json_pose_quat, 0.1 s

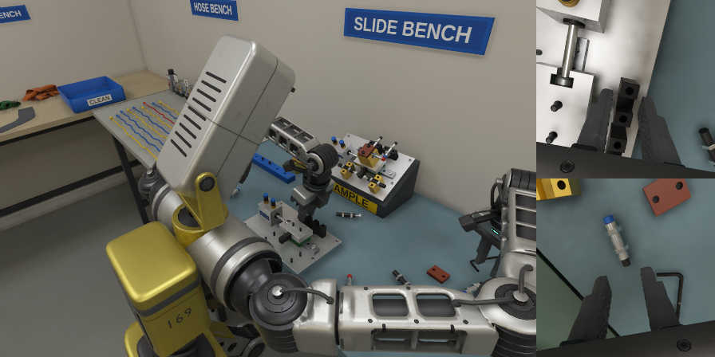R 521 -351 74, -1 0 -100, 35 93 0, 30. L 364 56 57, 0 26 -97, 100 1 0, 25. Base. Camera -136 -461 659, 49 67 -55, 78 -62 -6
{"right": {"position": [0.521, -0.351, 0.074], "rotation": [0.003, -0.180, -0.984, 0.001], "gripper": 0.030}, "left": {"position": [0.364, 0.056, 0.057], "rotation": [0.091, -0.697, -0.705, -0.091], "gripper": 0.025}, "base": [0.000, 0.000, 0.000]}

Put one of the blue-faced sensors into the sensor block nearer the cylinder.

{"right": {"position": [0.521, -0.352, 0.046], "rotation": [0.002, -0.124, -0.992, 0.002]}, "left": {"position": [0.362, 0.064, 0.094], "rotation": [0.091, -0.679, -0.724, -0.086]}}
